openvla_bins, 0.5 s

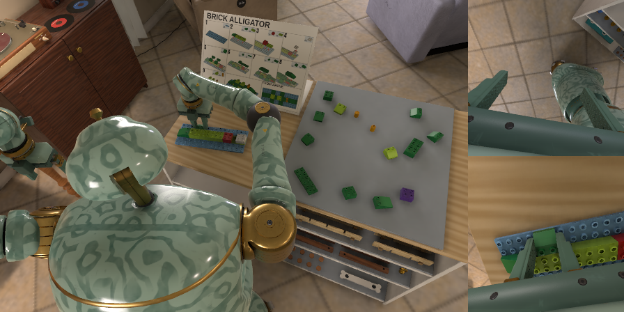R -123 -112 1105, 10 56 82, 97 14 -21, 30. L -503 52 834, 11 56 82, 99 -2 -11, 110. Base. Camera 857, -11 -56 -82

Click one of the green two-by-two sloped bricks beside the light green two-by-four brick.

128 126 125 129 128 128 94 128 128 128 128 128 128 255 128 128 128
